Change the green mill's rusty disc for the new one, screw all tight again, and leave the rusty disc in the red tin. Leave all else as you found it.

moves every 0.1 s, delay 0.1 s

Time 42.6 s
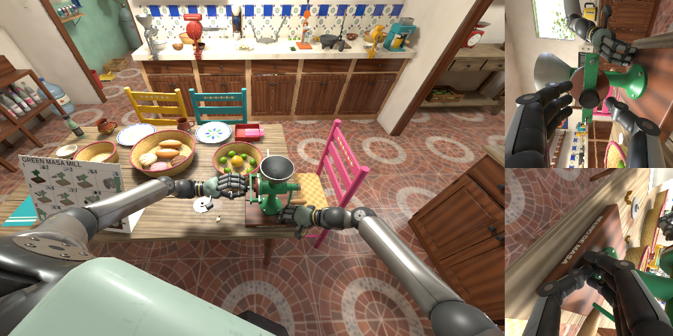C548 R532684350434565538443424531000t500497641i523502646m500509648r477502646e598618253 L489655365600499502501600500049t500535645i523467647m500467647r477467647e394607299

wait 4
L501499499
Lt500498500i500502500m500502500r500502500
Lt500494500i500505500m500505500r500505500
Lt500491500i500509500m500509500r500509500
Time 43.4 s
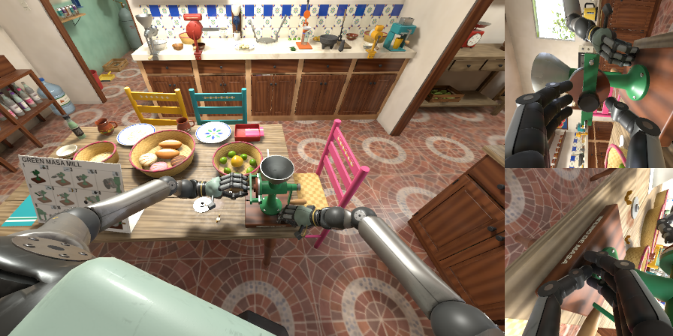C548 R532684350434565538443424531000t500497641i523502646m500509648r477502646e598618253 L491655365600499502501600500048t500534645i523468647m500468647r477468647e395608300

Lt500489500i500511500m500511500r500511500
Lt500488500i500512500m500512500r500512500
Lt500497499i500502500m500501500r500502500
Lt500492497i500502499m500504499r500502499
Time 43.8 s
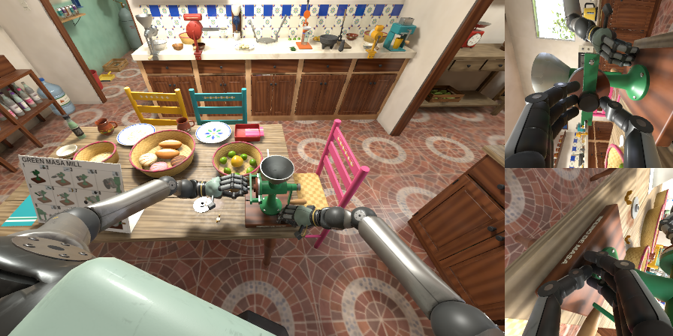C548 R532684350434565538443424531000t500497641i523502646m500509648r477502646e598618253 L491655365600499502501600500030t500525646i523479647m500477647r477479647e395608300

Lt500485493i500504497m500508496r500504497
Lt500480492i500508497m500511496r500508497
L497499499t500482493m500512496
L492498499i500506499m500517496r500506499
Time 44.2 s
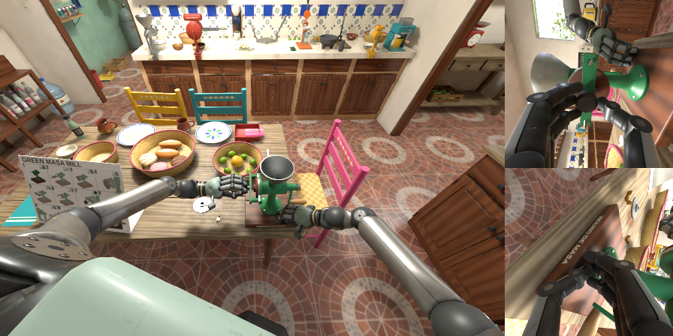C548 R532684350434565537443424531000t500497641i523502646m500509648r477502646e598618253 L491655365600499502501600500028t500520643i523484644m500474647r477484644e395608300

L484498499t500484494i500504499m500518495r500504499
L477498499501499500500
L471498499t500483494i500502500m500520494r500503499
L470499498500500502500
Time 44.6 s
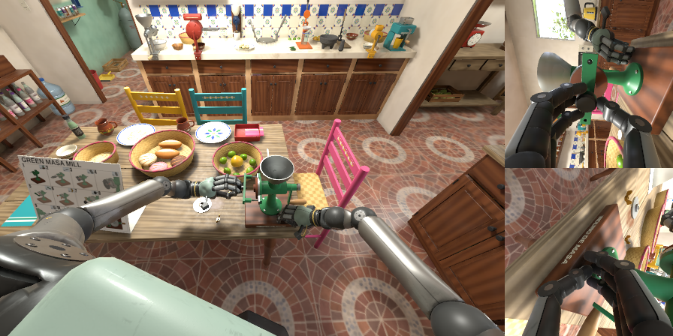C548 R532684350434565537443424531000t500497641i523502646m500509648r477502646e598618253 L483655365600499503501600501028t500520643i523489643m500474647r477488644e392606298

L474500498500500506500m500521494
L481503498500500512500
L489505497499500519500e481472502
L495507497499500525500e482468505
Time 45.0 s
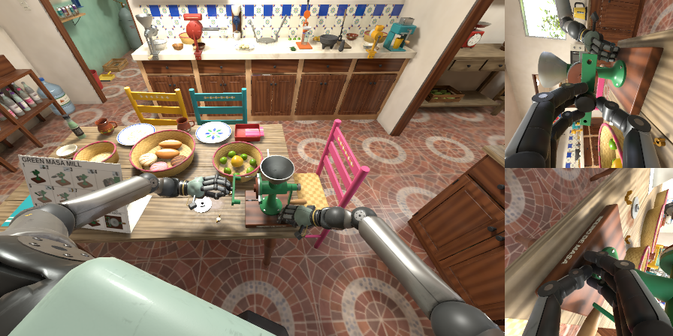C548 R532684350434565537443424531000t500497641i523502646m500509648r477502646e598618253 L473657364599512503488599501028t500519643i523490644m500473648r477488644e386600297

L498509497499500529500e487471507
L500510497499500531500
L501510496499500531500i500501500m500523493
L501509497500501531500
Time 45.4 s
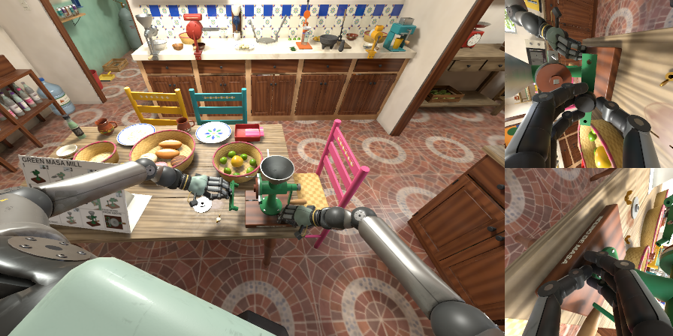C548 R532684350434565537443424531000t500497641i523502646m500509648r477502646e598618253 L472662363585553502447585499028t500519643i523490644m500473648r477488644e380588300

L501510497499501531500
L501510497499500531500
L502511496499500531500
L502511497499500531500
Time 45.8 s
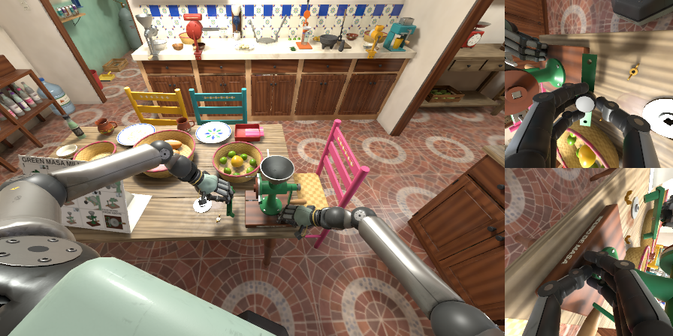C548 R532684350434565537443424531000t500497641i523502646m500509648r477502646e598618253 L472668362552585501415552498028t500519644i523490644m500473648r477488644e385586307

L503512497499500530500
L503514498500500527500e544503533
L503516498500500520500t500485495m500523492e536497527
L502516499500500513500e528497519
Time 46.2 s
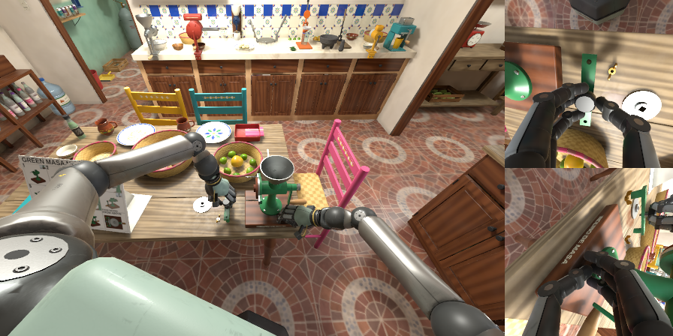C548 R532684350434565538443424531000t500497641i523502646m500509648r477502646e598618253 L471675361514599501401514498028t500519644i523491644m500473648r477488644e400589320

L501513498500500507500i500501499m500524491r500504499e516499510
L500509499e508499505
L500504499t500484494m500525492
hold
